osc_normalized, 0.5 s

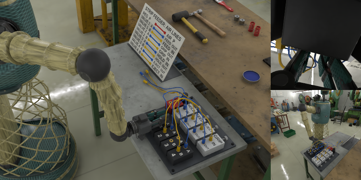R 749 -413 828, 95 30 -3, -30 95 1, 24. Base. Camera 432 -1489 2052, 12 72 -69, 99 -16 0

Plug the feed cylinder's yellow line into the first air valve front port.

[-0.084, -0.028, 0.028, -0.010, -0.005, -0.001, 0.60, 0.000, 0.000, 0.000]
